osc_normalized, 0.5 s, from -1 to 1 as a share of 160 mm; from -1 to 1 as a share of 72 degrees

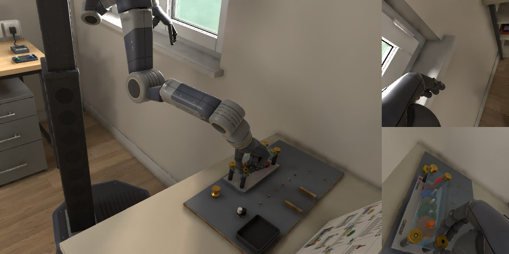R 323 -566 93, -1 -1 -100, 100 10 -1, 14, tips 15 33 124, 23 62 125, 6 62 125, -10 42 56, -22 42 51. L 315 177 253, -16 6 -98, -93 34 17, 96, tips 15 12 123, 21 -106 124, 4 -106 125, -13 -107 122, -28 -104 102. Base. Camera -162 -1142 671, 39 76 -53, 91 -41 8

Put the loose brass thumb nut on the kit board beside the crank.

[-0.072, -0.036, 0.126, 0.000, 0.001, -0.083, 1.00, 0.009, 0.019, -0.003, -0.001, -0.011, -0.002, 0.001, -0.014, -0.004, 0.000, 0.000, 0.000, 0.000, 0.000, 0.000, 0.000, 0.000, 0.000, 0.000, 0.000, 0.000, -1.00, 0.000, 0.000, 0.000, 0.000, 0.000, 0.000, 0.000, 0.000, 0.000, 0.000, 0.000, 0.000, 0.000, 0.000, 0.000, 0.000, 0.000, 0.000]
